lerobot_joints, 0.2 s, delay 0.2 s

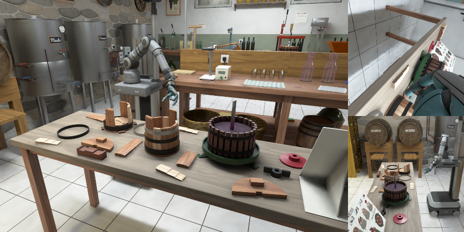R joints -75 46 -8 95 -108 33 63, 384 471 99, 83 -21 -52, 18 98 -12, 45, tips 13 0 105, 13 78 105, 5 37 62. Torso joints 538. Base. Camera 1584 1014 514, -86 -36 -36, -39 92 0
{"j1.pos": -74.7, "j2.pos": 46.0, "j3.pos": -7.6, "j4.pos": 94.5, "j5.pos": -107.7, "j6.pos": 33.2, "j7.pos": 63.4, "grip.pos": 56, "thumb_x.pos": 12.6, "thumb_y.pos": 0.0, "thumb_z.pos": 104.5, "index_x.pos": 12.9, "index_y.pos": 78.1, "index_z.pos": 105.3, "middle_x.pos": 5.5, "middle_y.pos": 36.8, "middle_z.pos": 62.3, "t1.pos": 537.5, "forward.pos": 0.0, "left.pos": 0.0, "turn_left.pos": 0.0}

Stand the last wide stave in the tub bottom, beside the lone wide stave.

{"j1.pos": -73.8, "j2.pos": 47.5, "j3.pos": -6.4, "j4.pos": 92.7, "j5.pos": -111.9, "j6.pos": 30.2, "j7.pos": 67.8, "grip.pos": 56, "thumb_x.pos": 13.2, "thumb_y.pos": 0.1, "thumb_z.pos": 104.5, "index_x.pos": 12.9, "index_y.pos": 78.2, "index_z.pos": 105.3, "middle_x.pos": 5.5, "middle_y.pos": 37.1, "middle_z.pos": 61.7, "t1.pos": 537.5, "forward.pos": 0.0, "left.pos": -0.1, "turn_left.pos": 0.0}
